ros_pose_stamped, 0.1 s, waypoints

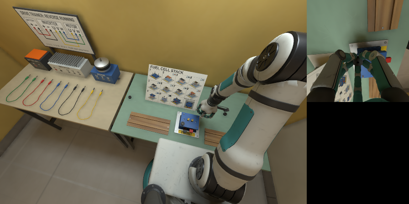R 455 -38 127, 0 0 -100, -50 86 0, 21, tips 0 -18 146, 17 -5 146, 11 16 146, -11 15 146, -18 -6 146. Base. Camera 8 203 909, 50 13 -86, 25 -97 0
pose: {position: {x: 0.4551, y: -0.0383, z: 0.1272}, orientation: {x: 0.261, y: -0.965, z: 0.000, w: 0.001}}
gripper: {position: 0.0214}
thumb: {thumb_x: 0.0000, thumb_y: -0.0179, thumb_z: 0.1458}
index: {index_x: 0.0169, index_y: -0.0054, index_z: 0.1463}
middle: {middle_x: 0.0112, middle_y: 0.0158, middle_z: 0.1460}
ring: {ring_x: -0.0112, ring_y: 0.0152, ring_z: 0.1462}
little: {little_x: -0.0178, little_y: -0.0060, little_z: 0.1461}
base: {forward: 0.0000, left: 0.0000, turn_left: 0.000}

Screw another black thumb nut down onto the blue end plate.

pose: {position: {x: 0.4448, y: -0.0165, z: 0.1275}, orientation: {x: 0.489, y: -0.872, z: -0.004, w: 0.000}}
gripper: {position: 0.0070}
thumb: {thumb_x: 0.0000, thumb_y: -0.0127, thumb_z: 0.1431}
index: {index_x: 0.0062, index_y: -0.0026, index_z: 0.1404}
middle: {middle_x: 0.0042, middle_y: 0.0078, middle_z: 0.1410}
ring: {ring_x: -0.0042, ring_y: 0.0062, ring_z: 0.1402}
little: {little_x: -0.0077, little_y: -0.0018, little_z: 0.1404}
base: {forward: 0.0004, left: 0.0003, turn_left: 0.000}
